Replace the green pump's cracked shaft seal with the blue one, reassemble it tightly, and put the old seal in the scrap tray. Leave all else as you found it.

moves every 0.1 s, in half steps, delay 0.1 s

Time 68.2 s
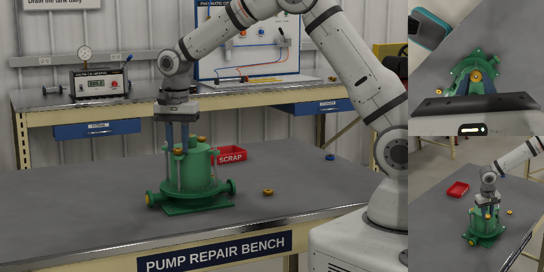C513 R481593613500600501401500513028e553494571

R494498492498378500500
R494498492498384500510
R496498494498424500509
hold
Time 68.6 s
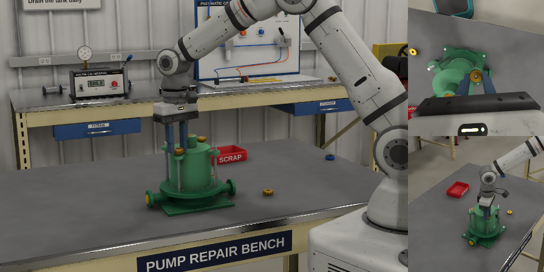C513 R481593612500600500423500436031e553494571

hold
R502500500500506500500
R500500500500548500500
R500498498500592500500
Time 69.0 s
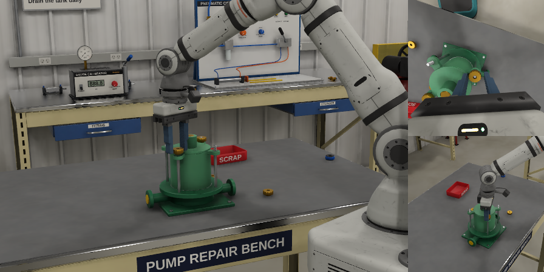C513 R480593612500600500423500436037e553494571

R500498500500614500500
R500500500500620500500
R500500500500620500500
R500500500500620500500
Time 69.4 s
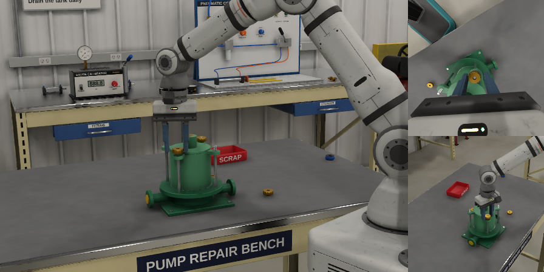C513 R480593612500600500403500524037e553494571

R502500500500620500500
R502500500500620500500
R500500500500620500500
R500498500502620500500
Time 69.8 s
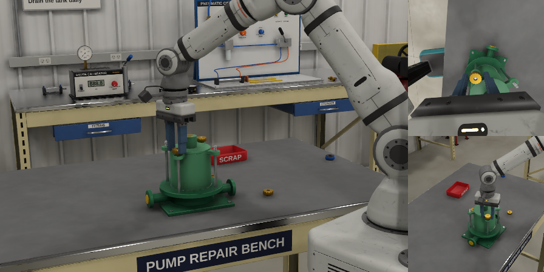C513 R480593612500600500456500590037e553494571

R500500500502620500500
R500500498500620500500
R500500500500620502500
R500498500500620502500
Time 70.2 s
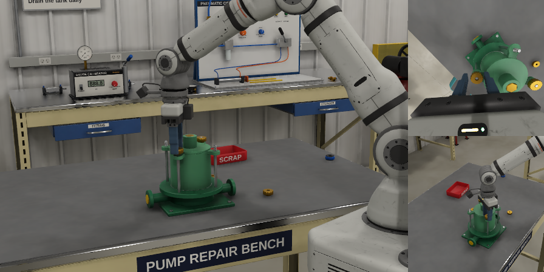C513 R480593612500600500530500595037e553494571

R500498500500620500500
R500500500500620500500
R500500500500620500500
R502500500500620500500
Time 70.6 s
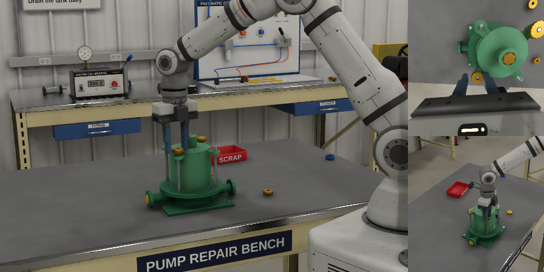C513 R480593612500600500592500539037e553494571

R500498500500620502500
R500500500500618502500
R500500500500618500500
R500500500500612500481
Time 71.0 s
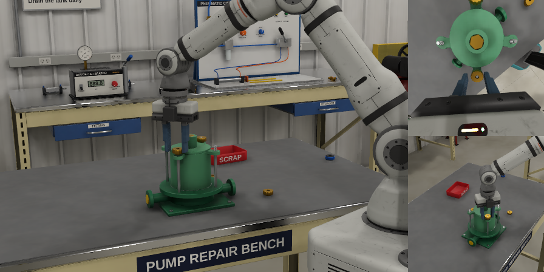C513 R480593612500600500589500455037e553494571

R500500498500572500500
R500498498500528500500
R500498500
hold
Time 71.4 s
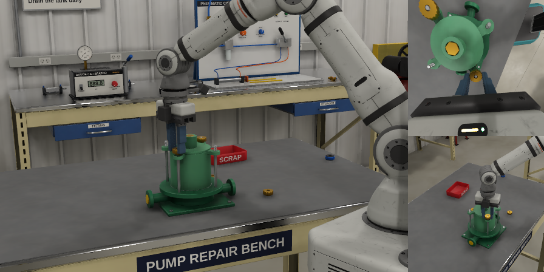C513 R481593612500600500562500421028e553494571

hold
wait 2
R498498502500450500500
R498498502500402500500
R498498502500380500500
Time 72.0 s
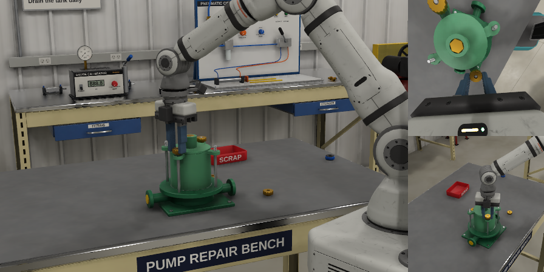C513 R481593611500600500578500437028e553494571

R496498502500378500500
R496498504500378500500
R494498504500378500500
R494498504500378500500
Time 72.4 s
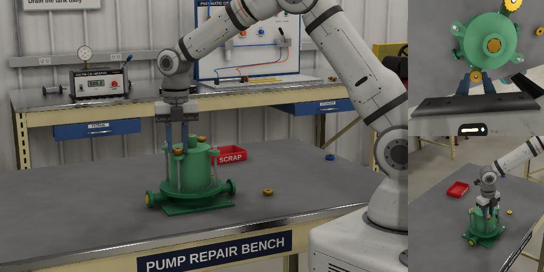C513 R481593611500600500598500518028e553494571

R492498504500378502500
R492498502500378502500
R490498502500376502500
R490498502500376502500
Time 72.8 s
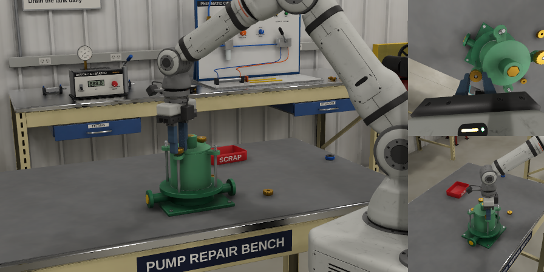C513 R482593612501600500540500592028e553494571

R488498500500378502500
R488498498500378502500
R488498498498378502500
R488498496498376502500
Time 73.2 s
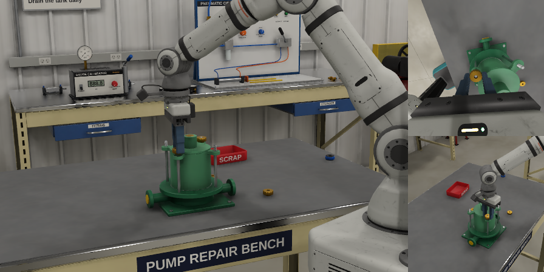C513 R482593612501600501465500594028e553494571

R490498496498376502500
R490498494498378502500
R490498494498378502500
R492496494498378500500
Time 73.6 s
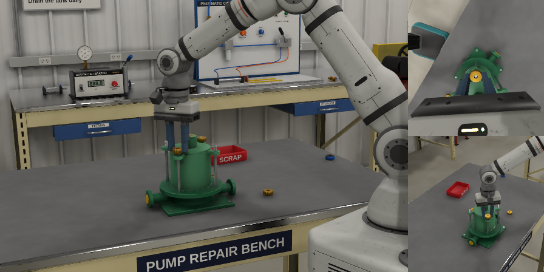C513 R481593613501600501406500534028e553494571

R492494492498378500500
R494492492498378500500
R496490494498384500500
R496494494498426500500
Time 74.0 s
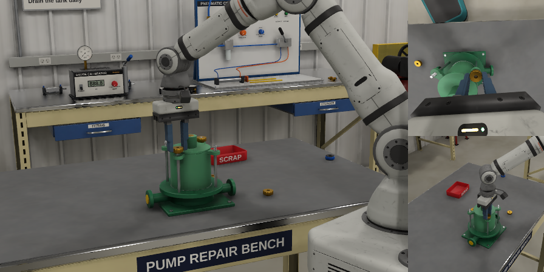C513 R481592612500600501418501442028e553493571

R498496496498470500500
hold
R498498496
R498494496
R498476496
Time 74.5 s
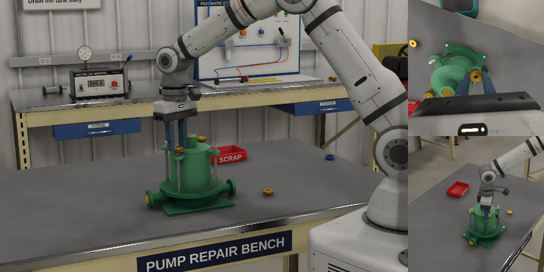C513 R481592612500600500427501432028e553494571

R500454498500504502500
R514446505500534502500
R537450521500568500500
R566470539500590500500
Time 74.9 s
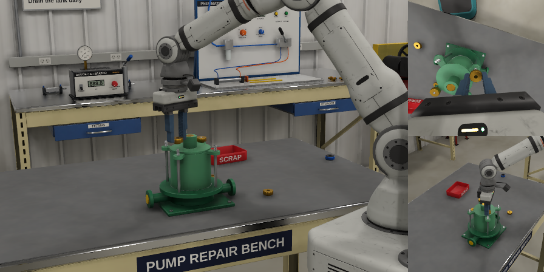C513 R482583613500600500416500445028e558490569

R588490553500600500500
R598504558500606500500
R598510558500606500500
R594522556500606500500
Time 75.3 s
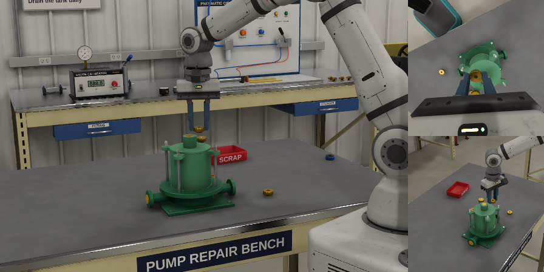C513 R498581623499600500400499506028e566487571

R592530552500606498500
R588542553500606498500
R584552551500606500500
R580562549500606500500
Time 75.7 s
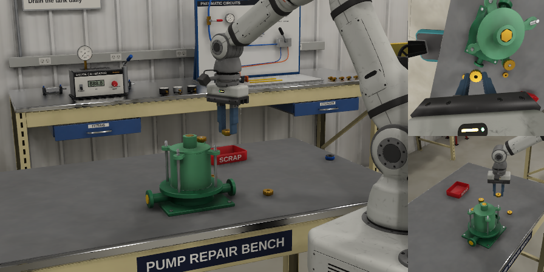C513 R517587635500600500433500574028e573486575

R578568547500606498500
R578572545500606498500
R576574545502606500500
R574574543502606500500
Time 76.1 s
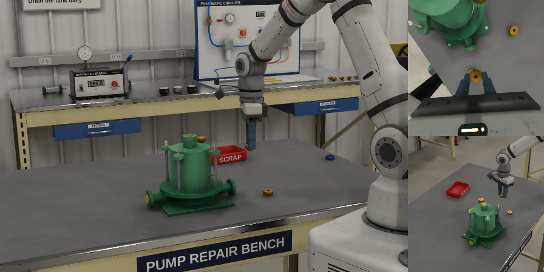C513 R533602645500600499504501600028e576489584

R570576541500604500500
R555578534500600500500
R541580524500592500500
R522570511500566498500
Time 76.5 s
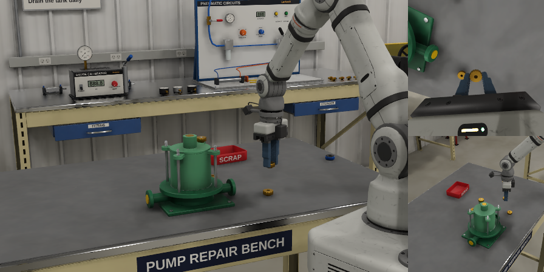C513 R548620655499600500577501564028e577497598

R508558504502538500500
R500540500502516500500
R500524500
R500510500
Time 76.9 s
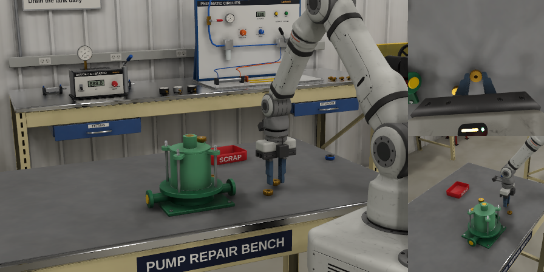C513 R550631656500600500591500542028e576501602

hold
hold
R500500500500500500518
hold
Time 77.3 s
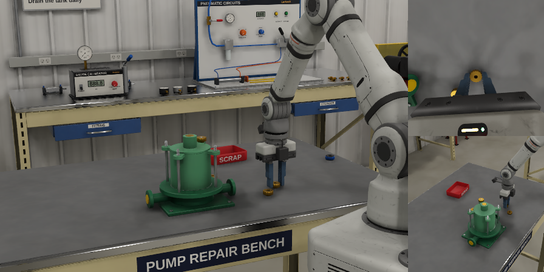C513 R550632656500600500591500542028e575501603

hold
hold
hold
hold
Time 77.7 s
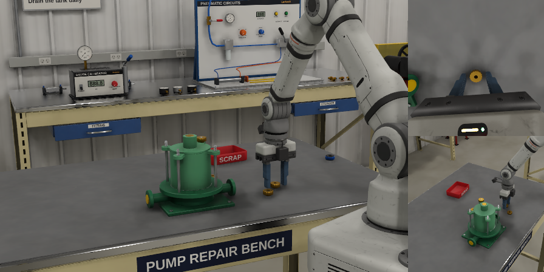C513 R550632656500600500591500542046e575502603

R500488500500504500500
R500466500500510500500
R490440498500532500500
R476420495500564500500
R454410492500588500500
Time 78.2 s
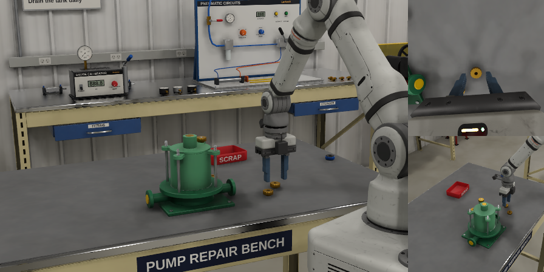C513 R549626656500600500595500532046e577498600

R433410489500600500500
R421410487500604500500
R417412485500604500500
R415416485500604502500
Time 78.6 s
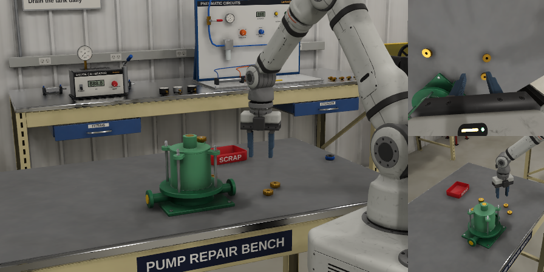C513 R537607653500600500594500465046e575492590

R411420486500606502500
R405428484500606500500
R401438484500606500500
R397456484500606502500
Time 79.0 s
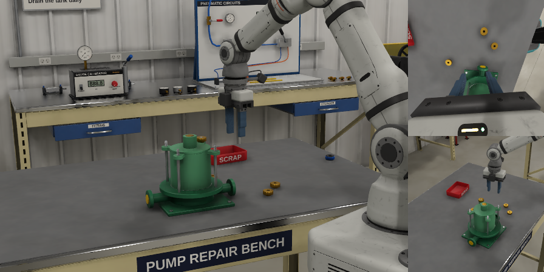C513 R515588649501600500535500406046e568492584

R395474484500606502500
R415504485500592502500
R452538492500568500500
R484552497500540502500
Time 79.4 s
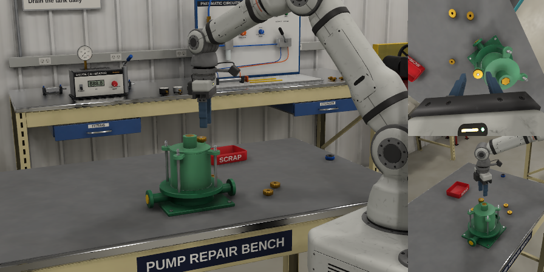C513 R498584646500600500472500404046e560496585

R498546500500518502500
R500528500500504502472
R502514500500500500500
hold
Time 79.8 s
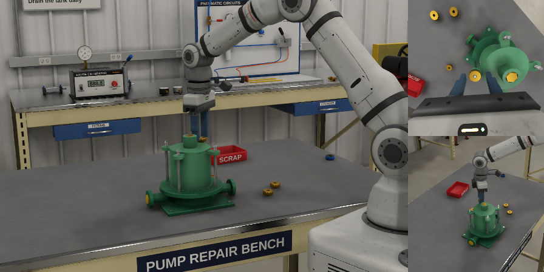C513 R495593645500600500455500411046e557499587

hold
R500498498
hold
hold
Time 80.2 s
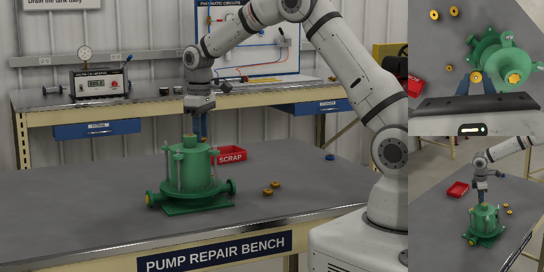C513 R496594646500600500455500411029e557499587

hold
R498498496500452500500
R498498496500402500500
R498498496500380500500
R498498496500378500500
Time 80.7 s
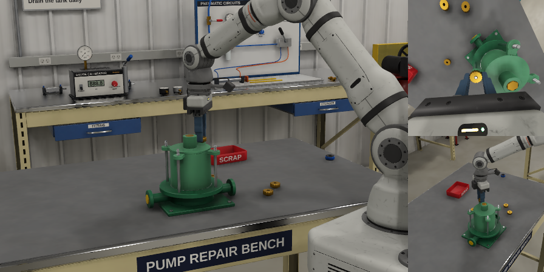C513 R496594646500600500497500400028e557499587

R498498498500378500500
R498498498500378500500
R498498498500378500500
R498498498500378500500
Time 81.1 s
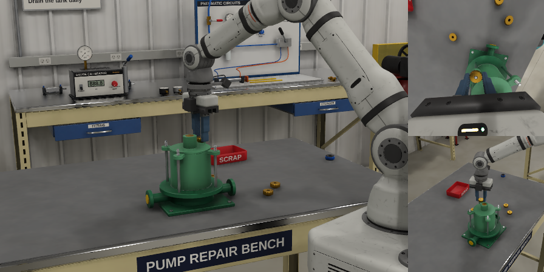C513 R496594646500600500567500426028e558499587

R498498498500378498500
R498498498500378498500
R498498500500378500500
R496498500500378500500
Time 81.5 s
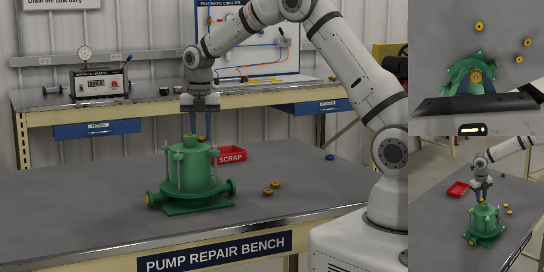C513 R496594646500600500599500515028e558498587

R496498500500378500500
R496498498500378500500
R496498498500378498500
R494498498500378498500
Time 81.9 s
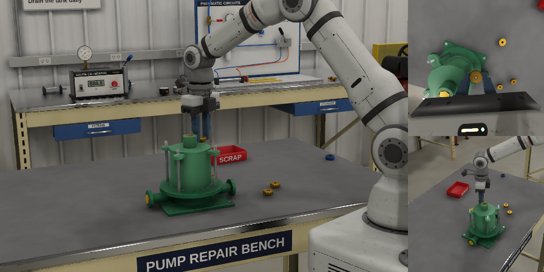C513 R496594646500600500552500585028e558499587

R494498498500378500500
R494498498500378500500
R494498496500378500500
R494498496498378502500
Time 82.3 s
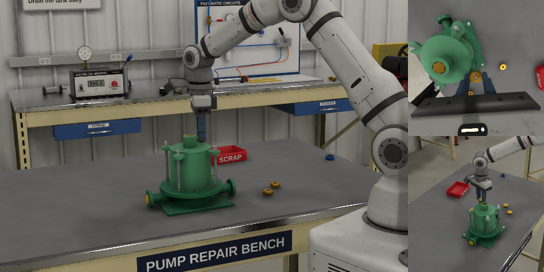C513 R496594646501600500479500598028e557499587

R494498496498376502500
R494498496498376500500
R496498496498378500500
R496498494498378500500
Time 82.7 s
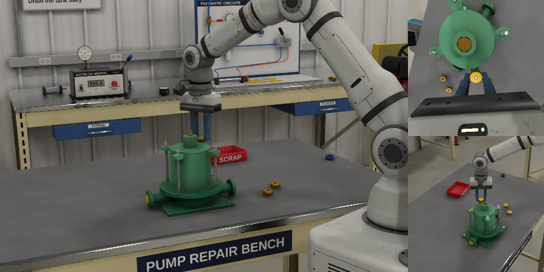C513 R496594646500600500407500536028e557499587

R496498494498378500500
R496498494498386500510
R498498494498426500509
hold
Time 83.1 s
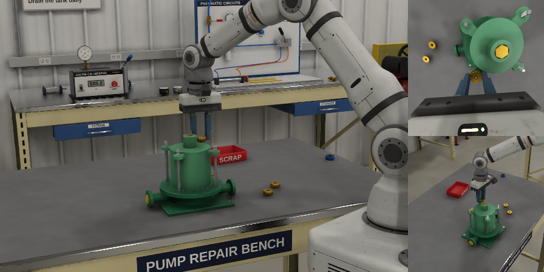C513 R496594646500600500407500464028e558499587

R500498500500494500500
R500500502500508500500
R500500500500548500500
R500500500500592500500
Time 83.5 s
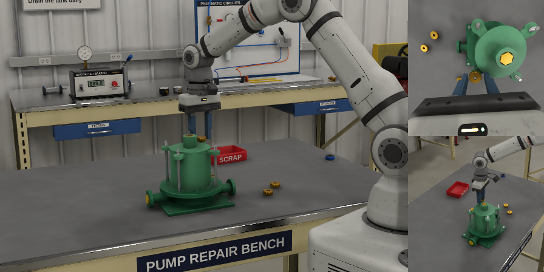C513 R495593646500600500411500454037e557499587

R500498500500614500500
R500498500500620500500
R500500498500620500500
R502500500500620500500
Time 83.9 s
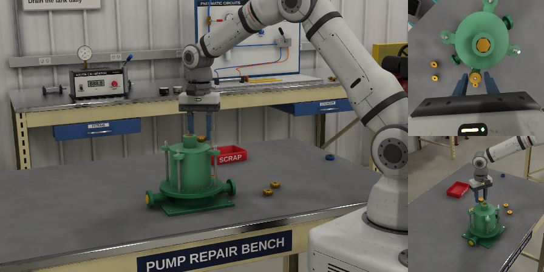C513 R495593646500600500403500526037e557499587

R502500500500620500500
R500500500500620500500
R500500500500620500500
R500500500500620500500
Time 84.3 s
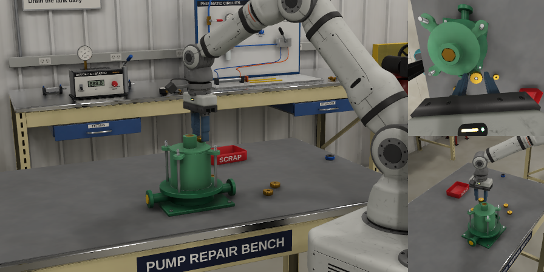C513 R496593645500600500468500595037e557499587

R500498500500620500500
R500498498500620500500
R500500498500620500500
R500500500500620500500
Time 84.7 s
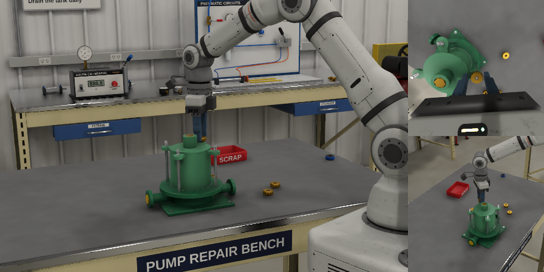C513 R495593645500600500552500585037e557499587

R500500500500620500500
R500500500500620500500
R500500500500620500500
R500498500500620500500
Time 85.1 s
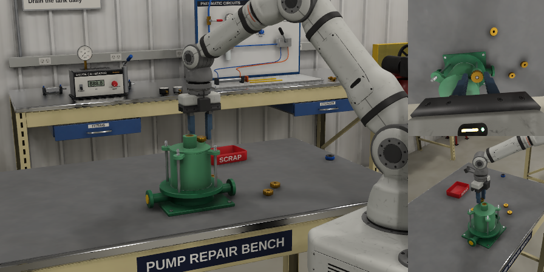C513 R495593645500600500599500515037e557499587

R502498500500620500500
R502500500500620500500
R500500500502620500500
R500500500502612500481
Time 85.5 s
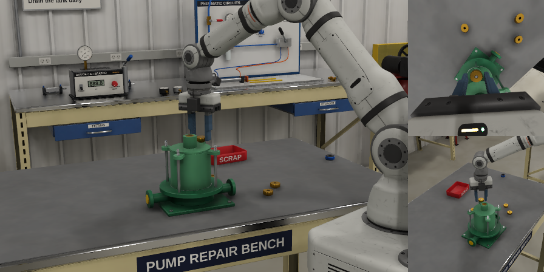C513 R496593645500600500575500434037e557499587

R500500498500570500500
R500500500500526500500
hold
R502500500500500500500
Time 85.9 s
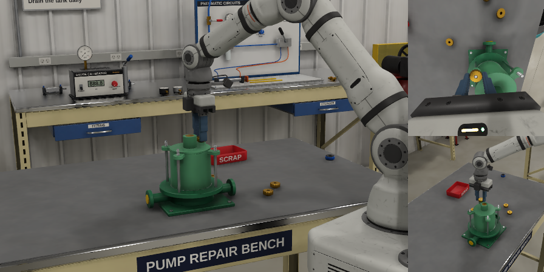C513 R495593646500600500541500409029e557499587

hold
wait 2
R502498500500452500500
R502498500500404500500
R500498500500382500500
